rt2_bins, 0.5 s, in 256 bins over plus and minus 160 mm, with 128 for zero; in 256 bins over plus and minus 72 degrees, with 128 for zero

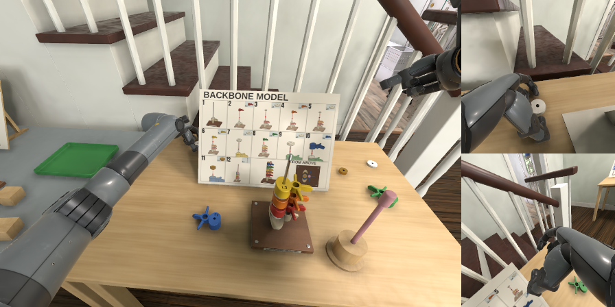R 605 -337 1093, 62 45 -64, 50 -86 -12, 26, tips 17 17 107, 27 75 109, 6 44 75, -13 40 66. L 797 172 761, 1 -54 -84, -99 -13 6, 28, tips 18 -16 108, 27 -77 109, 6 -43 75, -13 -40 67. Base. Head 3 39. Camera 135 4 1260, 77 4 -63, 5 -100 0

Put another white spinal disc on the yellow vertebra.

0 128 128 128 128 128 128 185 128 128 128 128 128 128 128 128 128 128 128 128 128 128 128 128 128 128 202 128 124 128 128 133 128 128 128 128 128 128 128 128 128 128 128 128
